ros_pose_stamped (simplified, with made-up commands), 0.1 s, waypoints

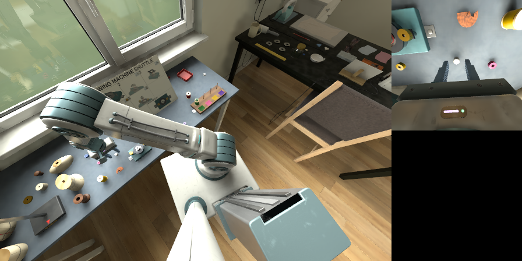R 355 466 35, 1 0 -100, -29 96 0, 38. Base. Camera -21 125 764, 39 -18 -90, -42 -91 0
pose: {position: {x: 0.3553, y: 0.4659, z: 0.0350}, orientation: {x: -0.148, y: 0.989, z: 0.002, w: 0.003}}
gripper: {position: 0.0381}
base: {forward: 0.0000, left: 0.0000, turn_left: 0.000}

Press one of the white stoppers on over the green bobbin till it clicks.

pose: {position: {x: 0.3551, y: 0.4650, z: 0.0153}, orientation: {x: -0.148, y: 0.989, z: 0.002, w: 0.004}}
base: {forward: 0.0004, left: 0.0000, turn_left: 0.001}
